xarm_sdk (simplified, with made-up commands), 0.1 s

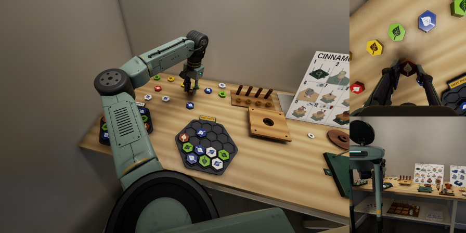R 772 -197 53, 1 0 -100, -83 -56 0, 39. Base. Head -10 52. Camera 230 -13 539, 61 -11 -79, -17 -98 0
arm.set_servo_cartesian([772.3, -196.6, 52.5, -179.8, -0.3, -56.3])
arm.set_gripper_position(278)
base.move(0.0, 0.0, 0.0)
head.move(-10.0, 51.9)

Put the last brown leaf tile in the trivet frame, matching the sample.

arm.set_servo_cartesian([734.1, -206.1, 72.5, -179.8, -0.3, -71.8])
arm.set_gripper_position(215)
